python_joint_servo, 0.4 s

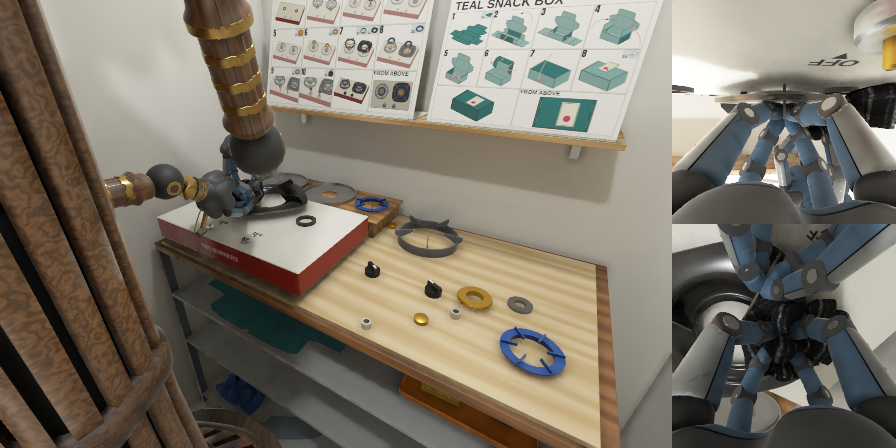R joints 5 19 -30 86 16 -109 -29, 597 -53 955, -14 4 -99, 55 83 -5, 18, tips 0 -21 176, 20 0 176, -3 17 175, -21 -4 176. L joints 1 -21 -32 104 -24 -27 -29, 525 -85 943, 79 -33 -52, -7 79 -61, 1, tips 0 12 174, 9 -1 179, -1 -9 178, -9 2 179. Torso joints 616. Base. Camera -374 -473 1362, 88 11 -47, 12 -99 -1
right.servo_j([0.092, 0.338, -0.527, 1.503, 0.277, -1.905, -0.503])
right.gripper.move(0.018)
right.move_thumb(0.000, -0.021, 0.176)
right.move_index(0.020, 0.000, 0.176)
right.move_middle(-0.003, 0.017, 0.175)
right.move_ring(-0.021, -0.004, 0.176)
left.servo_j([0.026, -0.372, -0.558, 1.808, -0.422, -0.476, -0.513])
left.gripper.move(0.001)
left.move_thumb(0.000, 0.012, 0.174)
left.move_index(0.009, -0.001, 0.179)
left.move_middle(-0.001, -0.009, 0.178)
left.move_ring(-0.009, 0.002, 0.179)
torso.move(0.616)
base.move(0.000, 0.000, 0.000)

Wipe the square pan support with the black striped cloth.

right.servo_j([0.099, 0.337, -0.525, 1.496, 0.277, -1.909, -0.515])
right.gripper.move(0.004)
right.move_thumb(0.000, 0.011, 0.152)
right.move_index(-0.025, 0.000, 0.137)
right.move_middle(0.000, -0.027, 0.135)
right.move_ring(0.025, 0.000, 0.136)
left.servo_j([0.028, -0.373, -0.558, 1.807, -0.423, -0.486, -0.513])
left.gripper.move(0.000)
left.move_thumb(0.000, -0.015, 0.152)
left.move_index(-0.042, 0.000, 0.127)
left.move_middle(0.000, 0.040, 0.128)
left.move_ring(0.041, 0.000, 0.127)
base.move(0.000, 0.000, -0.001)
